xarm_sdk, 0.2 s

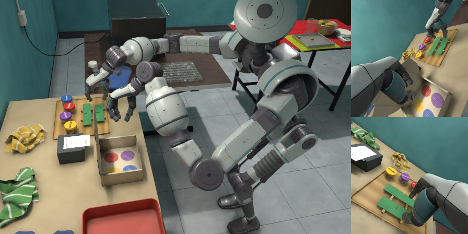R 860 -278 104, 1 0 -100, 100 3 1, 31, tips 22 23 153, 22 94 154, 9 54 93. L 753 62 228, 8 20 -98, -91 42 1, 19, tips 22 -38 153, 30 -77 155, 6 -78 155. Base. Camera 803 1108 1047, -21 -76 -62, -97 22 5
right.set_servo_cartesian([859.8, -278.4, 104.3, 179.7, 0.0, 91.7])
right.set_gripper_position(218)
right.move_thumb(21.7, 23.1, 153.0)
right.move_index(21.8, 93.9, 154.4)
right.move_middle(8.7, 54.3, 93.2)
left.set_servo_cartesian([752.9, 61.8, 228.1, 179.4, 12.6, -115.1])
left.set_gripper_position(137)
left.move_thumb(21.5, -38.1, 153.3)
left.move_index(29.7, -77.3, 154.9)
left.move_middle(6.0, -77.9, 154.6)
base.move(0.0, 0.0, 0.0)

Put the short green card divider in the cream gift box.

right.set_servo_cartesian([859.7, -278.2, 104.6, 179.6, 0.0, 91.7])
right.set_gripper_position(221)
right.move_thumb(21.7, 22.7, 153.0)
right.move_index(21.6, 93.5, 154.4)
right.move_middle(8.7, 54.3, 93.3)
left.set_servo_cartesian([768.4, 28.5, 230.8, 176.6, 13.0, -117.4])
left.move_thumb(21.8, -37.8, 153.4)
left.move_index(29.6, -77.5, 154.9)
left.move_middle(6.0, -77.5, 154.6)
